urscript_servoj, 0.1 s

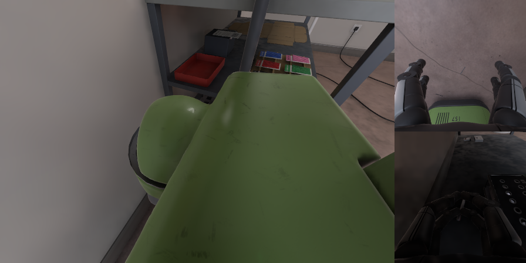R joints 83 -5 42 41 124 30 -42, 77 -819 107, -22 -86 -46, -97 25 1, 0, tips 18 -5 146, 18 8 146, -18 7 145, -18 -7 146. L joints 95 -29 91 53 66 -155 146, 47 571 249, 0 0 -100, 100 -9 0, 126, tips 18 74 147, 18 -74 147, -18 -74 147, -18 74 147. Torso joints 10. Base. Head -83 49. Camera 39 -78 855, 8 -65 -75, -99 -12 0
servoj([1.4412, -0.0854, 0.7393, 0.7238, 2.1646, 0.5323, -0.7414]) # right
rq_move(255) # right
set_thumb([0.018, -0.005, 0.146]) # right
set_index([0.018, 0.008, 0.146]) # right
set_middle([-0.018, 0.007, 0.145]) # right
set_ring([-0.018, -0.007, 0.146]) # right
servoj([1.6579, -0.5052, 1.5961, 0.9175, 1.1459, -2.7007, 2.5406]) # left
rq_move(0) # left
set_thumb([0.018, 0.074, 0.147]) # left
set_index([0.018, -0.074, 0.147]) # left
set_middle([-0.018, -0.074, 0.147]) # left
set_ring([-0.018, 0.074, 0.147]) # left
set_torso([0.010])
set_base([0.000, 0.000, 0.0000])
set_head([-1.4511, 0.8504])

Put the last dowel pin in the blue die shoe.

servoj([1.4413, -0.0856, 0.7457, 0.7226, 2.1694, 0.5349, -0.7480]) # right
rq_move(254) # right
set_thumb([0.018, -0.003, 0.145]) # right
set_index([0.018, 0.004, 0.145]) # right
set_middle([-0.018, 0.005, 0.145]) # right
set_ring([-0.018, -0.005, 0.145]) # right
set_head([-1.4488, 0.8498])
